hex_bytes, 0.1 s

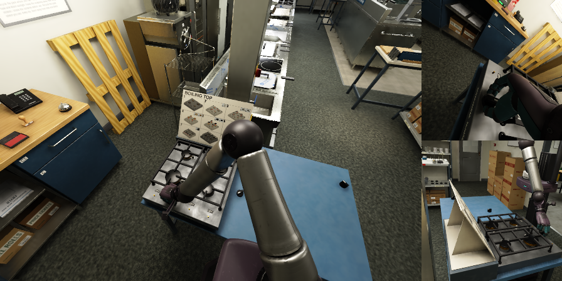R -199 807 308, 0 100 0, -86 0 51, 28, tips 15 24 124, 23 66 125, 6 68 125, -10 43 56, -22 41 51. Base. Camera 885, 0 75 66, 100 0 0

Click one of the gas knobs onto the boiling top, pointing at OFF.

7FD800812800800800DEF80483F7DA8057E67EC7FC7CF7ED800800800800800800800800800
